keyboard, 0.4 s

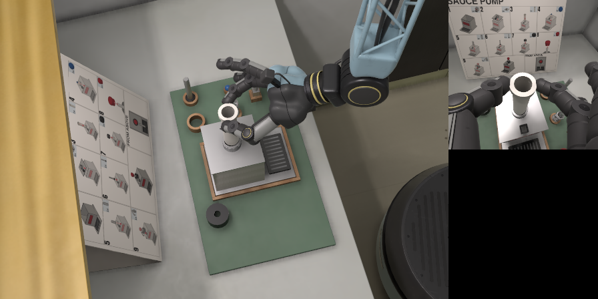R -56 1027 550, -86 52 5, 5 -2 100, 33, tips 0 -29 175, 30 95 176, 0 26 177, -30 95 176. Camera 1307, -6 91 41, 100 7 0

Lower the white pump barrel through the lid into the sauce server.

> f4 w1 x15
